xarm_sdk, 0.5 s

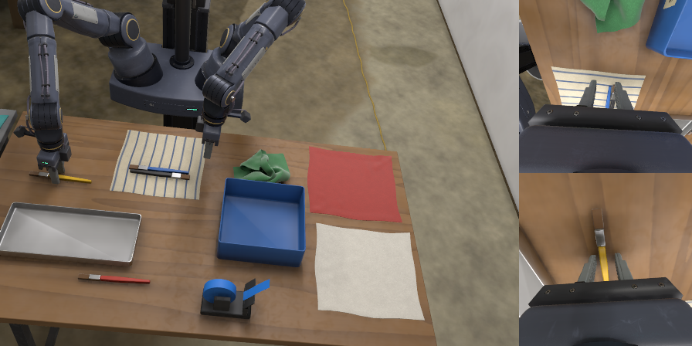R 554 -290 13, 0 0 -100, -100 8 0, 34. L 475 134 98, 0 -8 -100, 100 -1 0, 33. Base. Camera 1630 169 1248, -68 8 -73, -2 99 12
right.set_servo_cartesian([554.0, -289.7, 13.5, 180.0, -0.1, -94.8])
right.set_gripper_position(262)
left.set_servo_cartesian([474.6, 134.3, 97.9, -179.9, 4.3, 89.5])
left.set_gripper_position(254)
base.move(0.0, 0.0, 0.0)

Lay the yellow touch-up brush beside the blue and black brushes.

right.set_servo_cartesian([553.5, -290.3, 13.4, 180.1, 0.3, -94.5])
right.set_gripper_position(179)
left.set_servo_cartesian([474.9, 135.8, 98.1, -179.9, 3.9, 89.4])
left.set_gripper_position(289)
